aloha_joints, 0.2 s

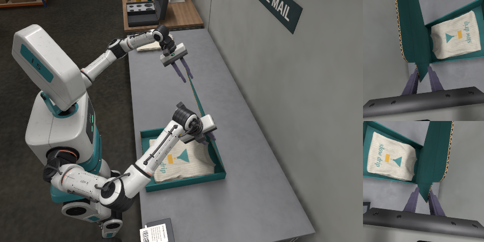R joints 118 40 -91 75 102 -81 -56, 620 -210 410, 45 25 -86, 88 -1 47, 30. L joints 108 37 -75 73 92 -88 -55, 624 192 413, 46 -26 -85, -88 0 -47, 30. Torso joints 376. Base. Camera 387 -763 1181, 14 65 -75, 98 -20 1
[1.889, 0.645, -1.308, 1.279, 1.606, -1.532, -0.956, 0.23, 2.052, 0.705, -1.587, 1.303, 1.782, -1.410, -0.986, 0.24, 0.376, 0.000, 0.000, 0.000]

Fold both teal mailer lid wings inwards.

[1.866, 0.705, -1.297, 1.397, 1.621, -1.535, -0.906, 0.23, 2.058, 0.759, -1.593, 1.409, 1.787, -1.416, -0.933, 0.24, 0.375, 0.000, 0.000, 0.000]
